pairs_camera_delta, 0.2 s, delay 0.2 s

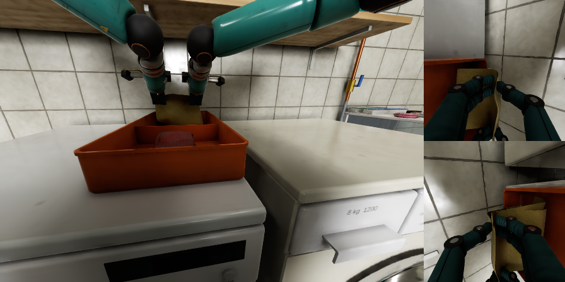R -67 -165 535, -20 19 96, 5 98 -18, 2, tips 0 -10 144, 12 8 145, -12 9 146. L -183 -159 506, -21 20 96, -7 -98 19, 0, tips 0 10 144, 12 -7 145, -12 -8 145. Base. Head -10 18. Camera 122, 0 -95 -31

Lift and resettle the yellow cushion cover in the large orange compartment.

R: position x=+0 y=+0 z=+4 rotation rx=-0.4 ry=-0.4 rz=+0.3 grip=-2 thumb thumb_x=+0 thumb_y=+24 thumb_z=-14 index index_x=+0 index_y=-18 index_z=-9 middle middle_x=+0 middle_y=-20 middle_z=-10 | L: position x=-1 y=+0 z=+3 rotation rx=-0.3 ry=-0.3 rz=+0.3 thumb thumb_x=+0 thumb_y=-24 thumb_z=-14 index index_x=+0 index_y=+18 index_z=-9 middle middle_x=+0 middle_y=+18 middle_z=-10 | base forward=+0 left=+0 turn_left=+0.0
